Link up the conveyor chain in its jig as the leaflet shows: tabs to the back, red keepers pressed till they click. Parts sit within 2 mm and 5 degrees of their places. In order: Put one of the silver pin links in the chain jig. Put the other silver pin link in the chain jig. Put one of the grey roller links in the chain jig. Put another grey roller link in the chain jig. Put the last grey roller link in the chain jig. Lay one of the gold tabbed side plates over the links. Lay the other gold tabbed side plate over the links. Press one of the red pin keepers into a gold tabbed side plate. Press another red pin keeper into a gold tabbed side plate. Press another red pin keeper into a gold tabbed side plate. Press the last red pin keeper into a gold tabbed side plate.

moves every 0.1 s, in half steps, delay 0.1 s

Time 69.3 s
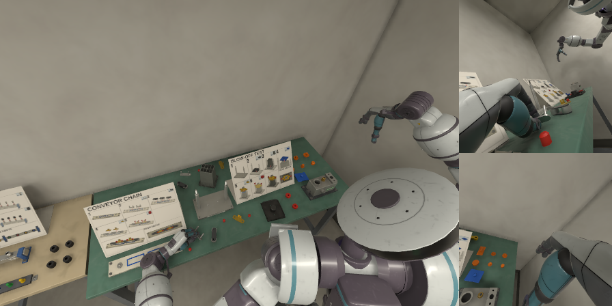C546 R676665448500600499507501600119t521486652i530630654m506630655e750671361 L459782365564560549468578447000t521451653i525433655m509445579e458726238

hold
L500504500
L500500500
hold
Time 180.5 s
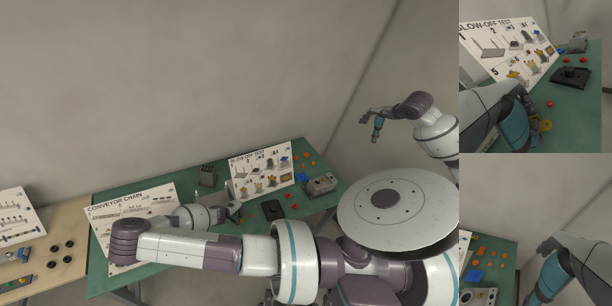C546 R676665448500600499507501600119t521486652i530630654m506630655e750671361 L518785394527596496464506407006t524461633i527423635m509446593e425664316

hold
hold
Lt499496500i500504500
Lt500495500i501505500
Li501505500
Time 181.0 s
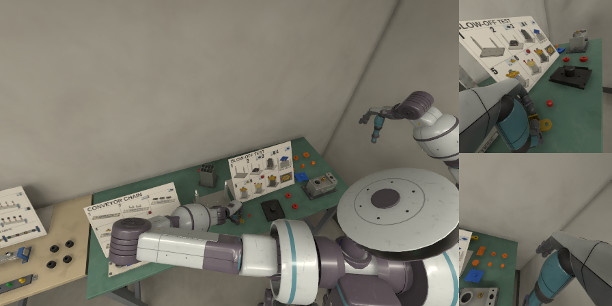C546 R676665448500600499507501600119t521486652i530630654m506630655e750671361 L518785394527596496464506407002t524458633i527426636m509446593e425664316

Lt500496500i500505500
Li500505500
Lt500497500i500505500
Lt500497500i501505500
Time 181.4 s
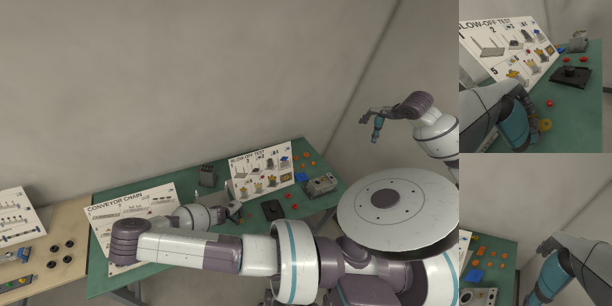C546 R676665448500600499507501600119t521486652i530630654m506630655e750671361 L518785394527596496464506407000t524454633i527432636m509446593e425664316

Lt500496500
Lt500500499i500502499
Lt501497498i501504497m500500498
Lt501494496i501507495m500501496
